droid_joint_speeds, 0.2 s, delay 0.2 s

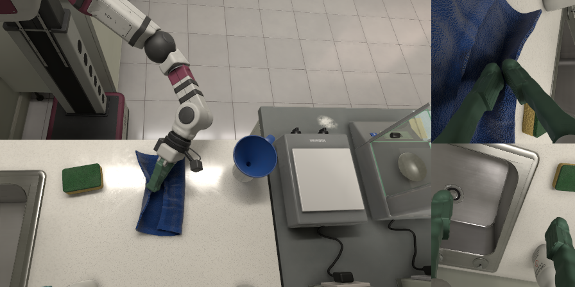R joints 105 0 17 -157 114 -152, 524 52 255, 0 0 -100, 0 100 0, 100. L joints 15 55 56 -71 59 8, 529 430 46, 70 -47 -54, 39 -38 84, 2. Torso joints 774. Camera 717 487 796, -38 14 -92, 5 99 13

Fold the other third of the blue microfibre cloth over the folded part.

[0.00, 0.00, 0.00, 0.00, 0.00, 0.00, 0.00, 0.28, 0.06, -0.65, -0.04, 0.26, -1.00, 1.00, 0.000]
